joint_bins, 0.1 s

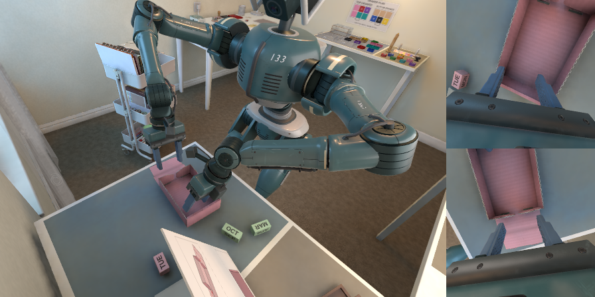R joints 110 19 -122 95 -70 49 -19, 477 -18 855, 8 25 -96, 99 -11 5, 58. L joints 101 43 -116 107 -98 50 -23, 498 139 828, 29 -23 -93, -96 -3 -29, 58. Torso joints 313. Base. Camera 736 425 1375, -56 -49 -67, -72 69 9

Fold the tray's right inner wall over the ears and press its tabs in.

136 129 119 138 113 123 143 135 123 131 132 122 147 124 107 135 128 128 128 128
